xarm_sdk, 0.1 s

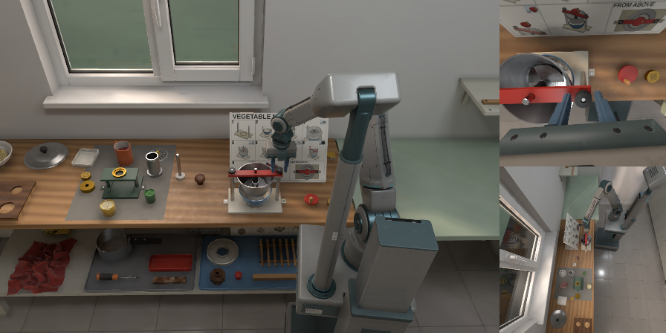R 404 305 185, -1 0 -100, 18 -98 0, 38. Base. Camera -811 312 1272, 74 7 -67, 10 -99 1
arm.set_servo_cartesian([404.1, 305.3, 184.5, -179.8, 0.3, 10.3])
arm.set_gripper_position(295)
base.move(0.0, 0.0, 0.0)

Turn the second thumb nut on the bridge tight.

arm.set_servo_cartesian([404.2, 305.0, 184.7, -179.8, 0.4, 32.9])
